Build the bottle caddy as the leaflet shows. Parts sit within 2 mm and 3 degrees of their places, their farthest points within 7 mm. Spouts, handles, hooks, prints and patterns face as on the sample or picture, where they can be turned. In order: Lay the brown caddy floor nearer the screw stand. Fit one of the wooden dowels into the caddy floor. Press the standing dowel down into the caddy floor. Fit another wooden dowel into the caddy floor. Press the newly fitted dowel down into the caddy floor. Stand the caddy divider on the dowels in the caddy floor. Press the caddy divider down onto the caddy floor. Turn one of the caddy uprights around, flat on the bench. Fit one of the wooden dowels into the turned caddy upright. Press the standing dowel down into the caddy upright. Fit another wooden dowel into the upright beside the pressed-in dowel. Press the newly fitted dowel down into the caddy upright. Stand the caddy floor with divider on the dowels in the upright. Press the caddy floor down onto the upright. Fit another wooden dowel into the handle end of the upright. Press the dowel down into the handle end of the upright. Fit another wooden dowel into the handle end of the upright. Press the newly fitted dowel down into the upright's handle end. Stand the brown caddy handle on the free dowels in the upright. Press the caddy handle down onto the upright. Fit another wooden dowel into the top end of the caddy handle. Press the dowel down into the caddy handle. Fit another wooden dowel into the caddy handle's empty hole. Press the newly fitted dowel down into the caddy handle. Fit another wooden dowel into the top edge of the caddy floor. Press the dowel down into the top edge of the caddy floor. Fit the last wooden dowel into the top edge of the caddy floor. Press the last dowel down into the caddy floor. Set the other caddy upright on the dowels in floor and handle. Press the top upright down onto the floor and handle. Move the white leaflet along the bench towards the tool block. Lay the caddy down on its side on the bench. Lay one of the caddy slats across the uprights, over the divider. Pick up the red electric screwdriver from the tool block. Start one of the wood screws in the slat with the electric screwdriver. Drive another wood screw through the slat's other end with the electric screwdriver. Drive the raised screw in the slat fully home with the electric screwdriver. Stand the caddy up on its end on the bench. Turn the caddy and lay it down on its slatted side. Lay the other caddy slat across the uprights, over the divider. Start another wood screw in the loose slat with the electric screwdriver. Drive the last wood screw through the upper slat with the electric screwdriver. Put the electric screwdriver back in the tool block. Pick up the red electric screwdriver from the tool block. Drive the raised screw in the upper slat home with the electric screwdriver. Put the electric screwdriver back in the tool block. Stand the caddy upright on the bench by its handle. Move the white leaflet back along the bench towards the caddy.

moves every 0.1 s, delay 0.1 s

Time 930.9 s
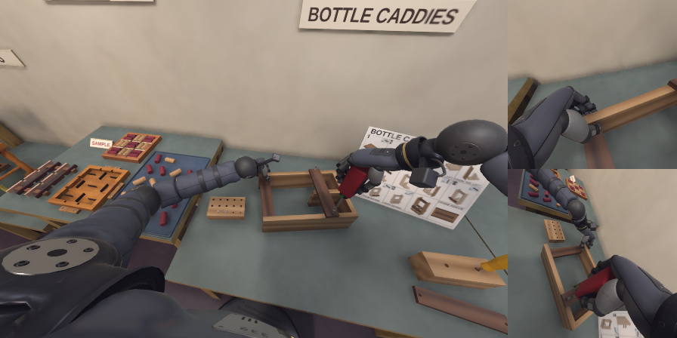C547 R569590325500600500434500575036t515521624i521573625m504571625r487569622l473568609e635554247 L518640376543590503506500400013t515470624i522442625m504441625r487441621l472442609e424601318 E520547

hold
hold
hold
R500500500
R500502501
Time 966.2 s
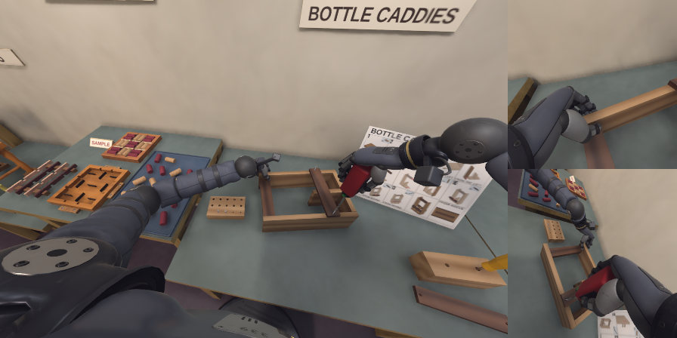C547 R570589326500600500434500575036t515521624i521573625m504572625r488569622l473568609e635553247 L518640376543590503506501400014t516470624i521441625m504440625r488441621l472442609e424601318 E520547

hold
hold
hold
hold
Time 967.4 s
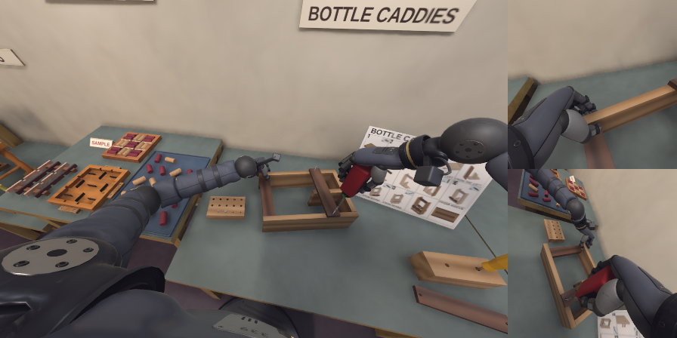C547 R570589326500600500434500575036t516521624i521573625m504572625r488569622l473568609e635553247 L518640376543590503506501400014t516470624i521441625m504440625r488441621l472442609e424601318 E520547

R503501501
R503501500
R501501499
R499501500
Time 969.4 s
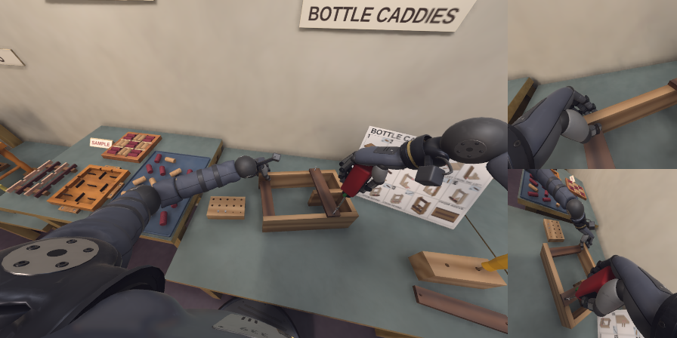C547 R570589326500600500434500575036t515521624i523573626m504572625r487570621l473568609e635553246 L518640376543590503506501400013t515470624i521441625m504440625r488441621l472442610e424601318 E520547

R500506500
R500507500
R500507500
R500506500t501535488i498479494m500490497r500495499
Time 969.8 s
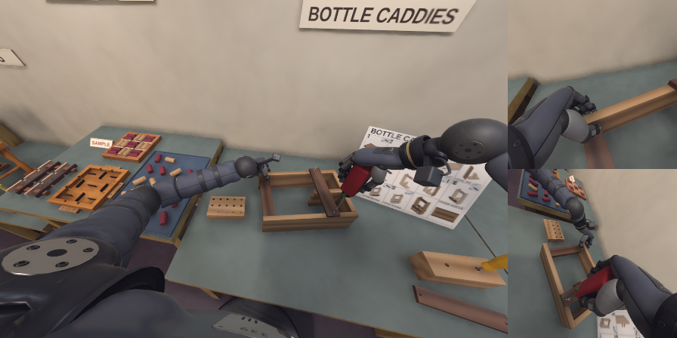C547 R570589326500600500434500575036t515521624i523573626m504572625r487570621l473568609e635553247 L518640377543590503506501400014t515469624i521441625m504440625r488441621l472441610e424601319 E520547

hold
hold
hold
hold
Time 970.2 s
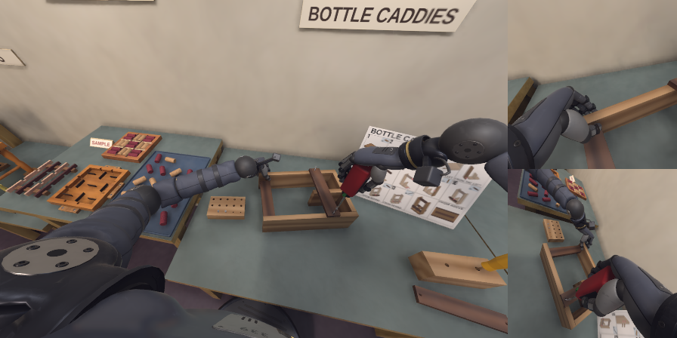C547 R570589326500600500434500575036t515521624i522573625m504572625r487570621l473568609e635553247 L518640377543590503506501400013t515469624i521441625m504440625r488441621l472441610e424601319 E520547

hold
hold
hold
R501505500t502535488 Ll501502499
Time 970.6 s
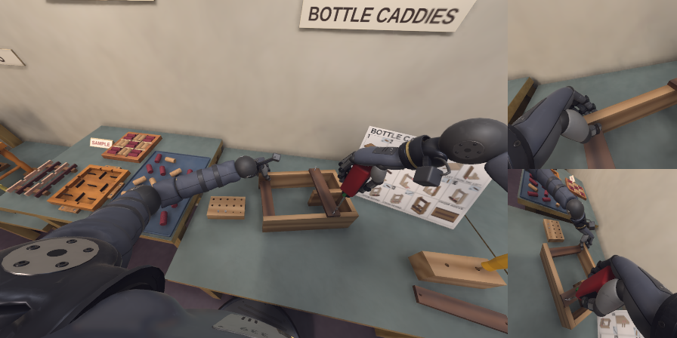C547 R570589326500600500434500575036t515521624i522573625m504572625r487570621l473568609e635553247 L518640377543590503506501400014t515469624i521441625m504440625r488441621l472441610e424601319 E520547

R501503500
R501502500
R501501500
hold
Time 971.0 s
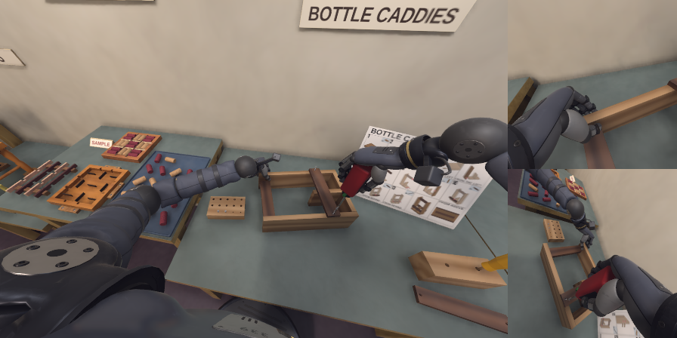C547 R570589326500600500434500575036t515521624i522573626m504572625r487570621l473568609e635553247 L518640376543590503506501400014t515470624i521441625m504440625r488441621l472442609e424601318 E520547

hold
R500501500
hold
hold
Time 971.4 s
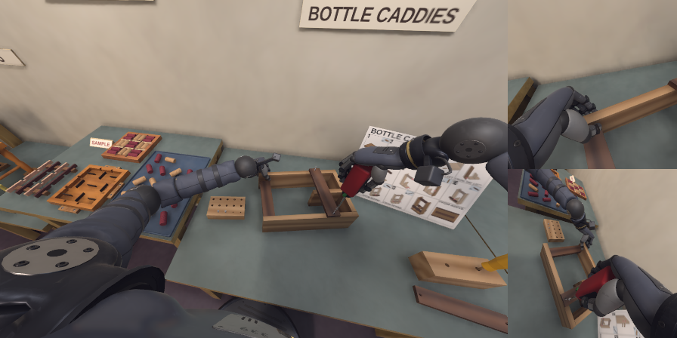C547 R570589326500600500434500575036t515521624i522573626m504572625r487570621l473568609e635553247 L518640376543590503506501400014t515470624i521441625m504440625r488441621l472442609e424601318 E520547

hold
Ll501501500
Rt503535488m500490497 Lm500503499
hold
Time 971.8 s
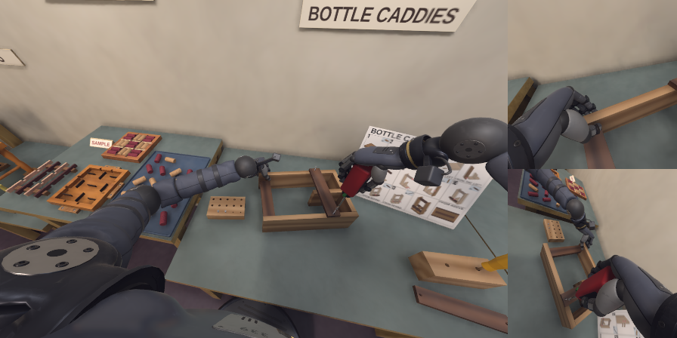C547 R570589326500600500434500575036t515521624i522573626m504572625r487570621l473568609e635553247 L518640376543590503506501400013t515470624i521441625m504440625r488441621l472442609e424601318 E520547

hold
hold
hold
hold
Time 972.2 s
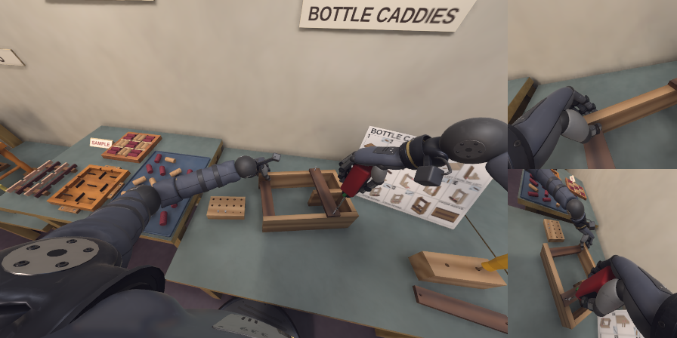C547 R570589326500600500434500575036t515521624i522573626m504572625r487570621l473568609e635553247 L518640376543590503506501400013t515470624i521441625m504441625r488441621l472442609e424601318 E520547

hold
hold
hold
hold
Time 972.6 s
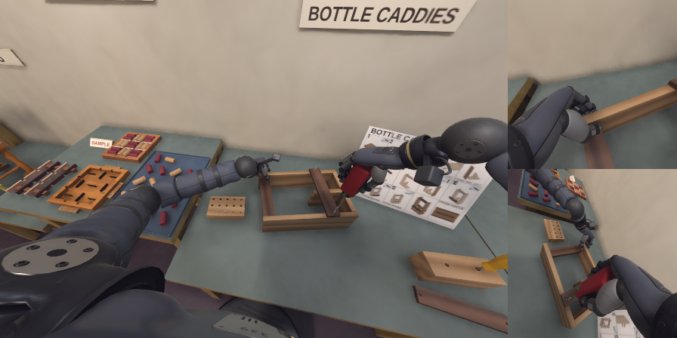C547 R570589326500600500434500575036t515521624i522573626m504572625r487570621l473568609e635553247 L518640376543590503506501400013t515470624i521441625m504441625r488441621l472442609e424601318 E520547

hold
hold
hold
hold
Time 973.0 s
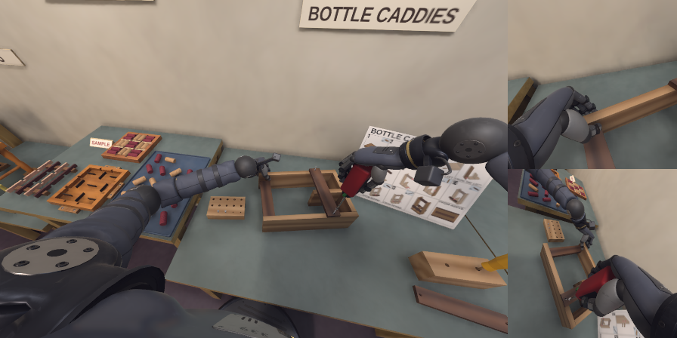C547 R570589326500600500434500575036t515521624i522573626m504572625r487570621l473568609e635553247 L518640376543590503506501400013t515470624i521441625m504441625r488441621l472442609e424601318 E520547

hold
hold
hold
hold
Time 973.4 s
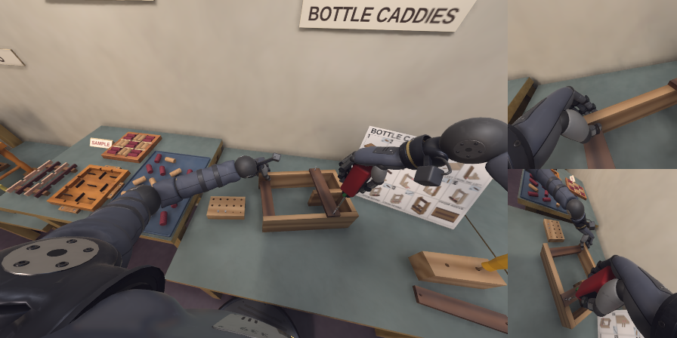C547 R570589326500600500434500575036t515521624i522573626m504572625r487570621l473568609e635553247 L518640376543590503506501400013t515470624i521441625m504441625r488441621l472442609e424601318 E520547

hold
hold
hold
hold
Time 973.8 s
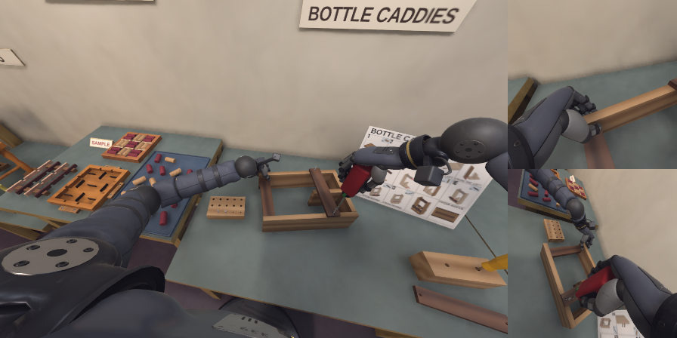C547 R570589326500600500434500575036t515521624i522573626m504572625r487570621l473568609e635553247 L518640376543590503506501400013t515470624i521441625m504441625r488441621l472442609e424601318 E520547

hold
hold
hold
hold
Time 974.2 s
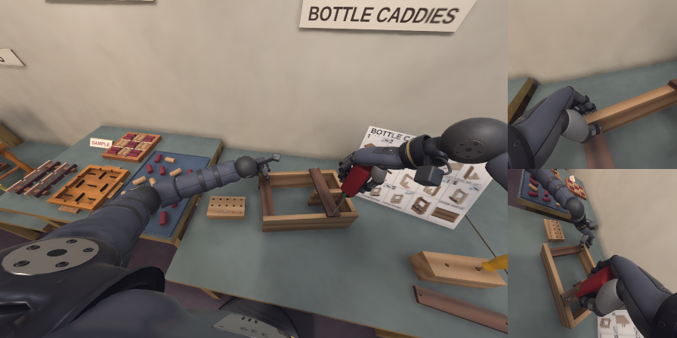C547 R570589326500600500434500575036t515521624i522573626m504572625r487570621l473568609e635553247 L518640376543590503506501400013t515470624i521441625m504441625r488441621l472442609e424601318 E520547

hold
hold
Rt504535488i499478493r501494499
hold
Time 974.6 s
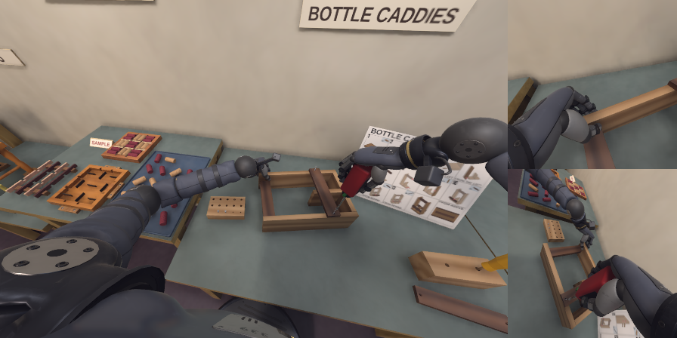C547 R570589326500600500434500575036t515521624i522573625m504572625r487570621l473568609e635553247 L518640376543590503506501400013t515470624i521441625m504441625r488441621l472442609e424601318 E520547

hold
hold
hold
hold
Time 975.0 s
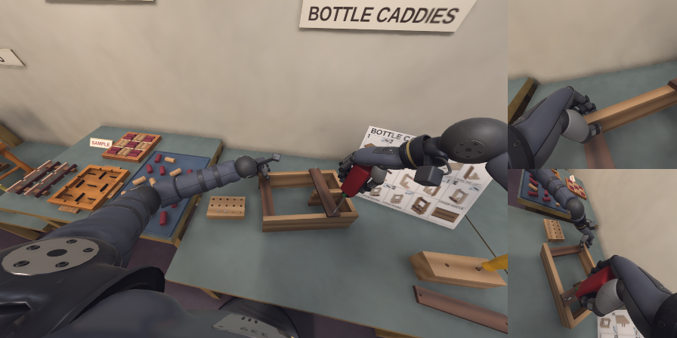C547 R570589326500600500434500575036t516521624i522573625m504571625r488569621l473568609e635553247 L518640376543590503506501400013t515470624i521441625m504441625r488441621l472442609e424601318 E520547

hold
hold
hold
hold
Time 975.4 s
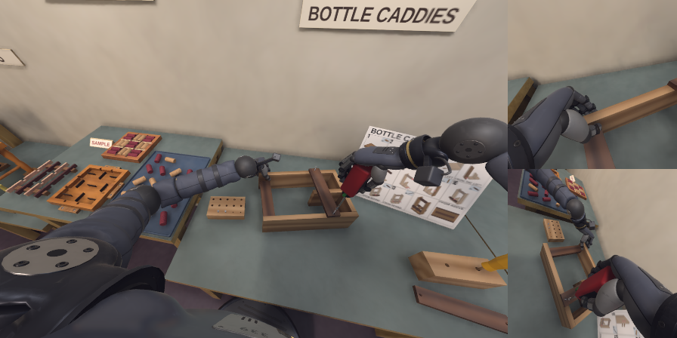C547 R570589326500600500434500575036t516521624i522573625m504571625r488569621l473568609e635553247 L518640376543590503506501400013t515470624i521441625m504441625r488441621l472442609e424601318 E520547

hold
hold
hold
hold
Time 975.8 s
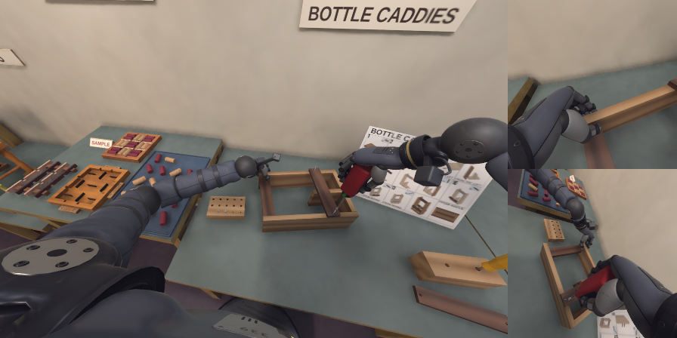C547 R570589326500600500434500575036t516521624i522573625m504571625r488569621l473568609e635553247 L518640376543590503506501400013t515470624i521441625m504441625r488441621l472442609e424601318 E520547

hold
hold
hold
hold
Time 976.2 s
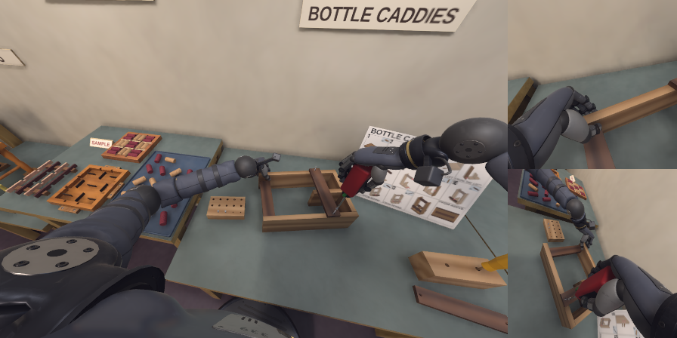C547 R570589326500600500434500575036t516521624i522573625m504571625r488569621l473568609e635553247 L518640376543590503506501400013t515470624i521441625m504441625r488441621l472442609e424601318 E520547

hold
hold
hold
hold
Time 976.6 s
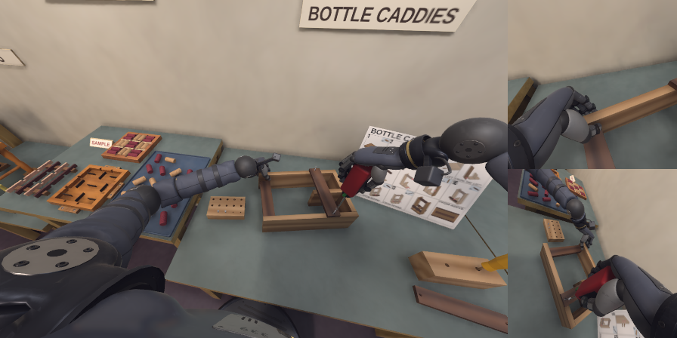C547 R570589326500600500434500575036t516521624i522573625m504571625r488569621l473568609e635553247 L518640376543590503506501400013t515470624i521441625m504441625r488441621l472442609e424601318 E520547

hold
hold
hold
hold
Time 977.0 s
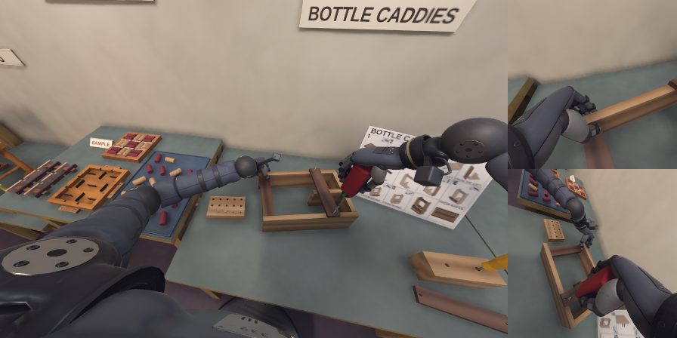C547 R570589326500600500434500575036t516521624i522573625m504571625r488569621l473568609e635553247 L518640376543590503506501400013t515470624i521441625m504441625r488441621l472442609e424601318 E520547

Rt502535488
hold
Lm500504498r499502499
hold
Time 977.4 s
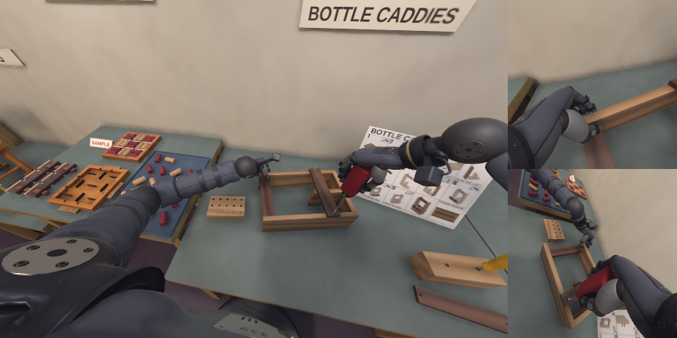C547 R570589326500600500434500575036t516521624i522573625m504571625r488569621l473568609e635553247 L518640376543590503506501400013t515470624i521441625m504441625r488441621l472442609e424601318 E520547

R498501500
R497501500
R496501500
R496501500
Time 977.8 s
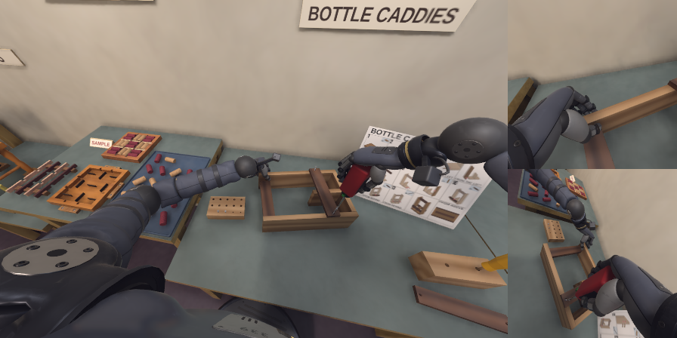C547 R569589326500600500434500575036t516521624i522573625m504571625r488569621l473568609e635553247 L518640376543590503506501400013t515470624i521441625m504441625r487441621l472442609e424601318 E520547

R496500499
R495500499
R495501500
hold
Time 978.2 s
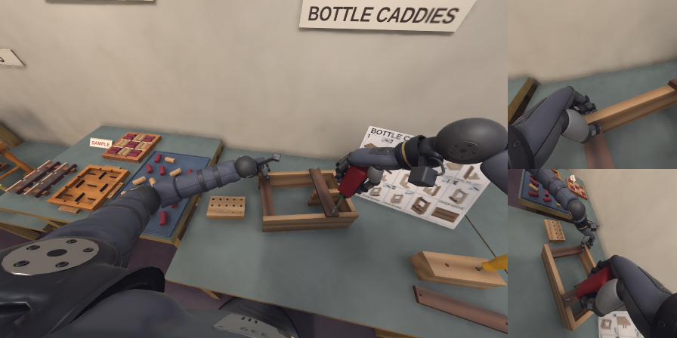C547 R567590325501600499434501575036t516521624i522573625m504571625r488569622l473568609e634553248 L518640376543590503506501400013t515470624i521441625m504441625r487441621l472442609e424601318 E520547

R500498500
R502498500
hold
hold
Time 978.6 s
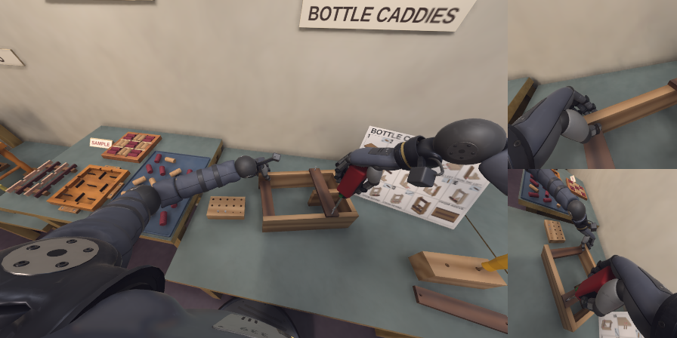C547 R568590325500600499434501575036t516521624i522573625m504571625r488569622l473568609e634553248 L518640376543590503506501400013t515470624i521441625m504441625r487441621l472442609e424601318 E520547

hold
hold
hold
R501500500
R502502500
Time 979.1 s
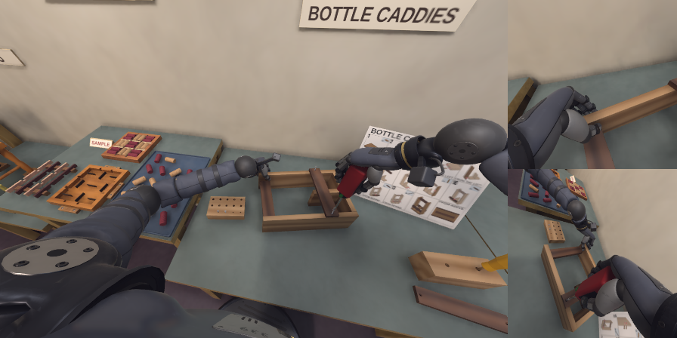C547 R568590326500600499434500575036t516521624i522573625m504571625r488569622l473568609e634553248 L518640376543590503506501400013t515470624i521441625m504441625r487441621l472442609e424601318 E520547

R503503500
R503504500 Lr501502499l500501500
R502503500
hold
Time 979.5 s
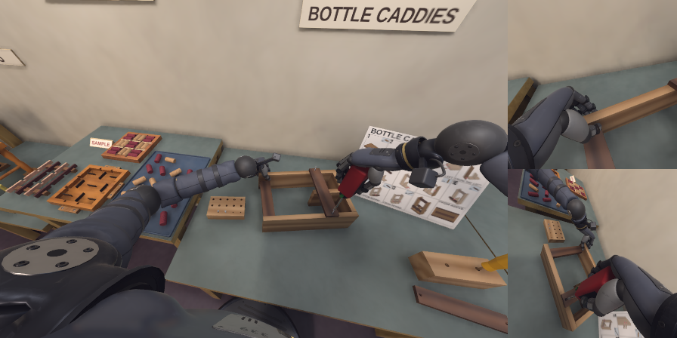C547 R569590326500600500434500575036t516521624i522573625m504571625r488569622l473568609e635553247 L518640377543590503506501400013t515470624i521441625m504441625r487441621l472442610e424601318 E520547

hold
hold
R500502500
hold
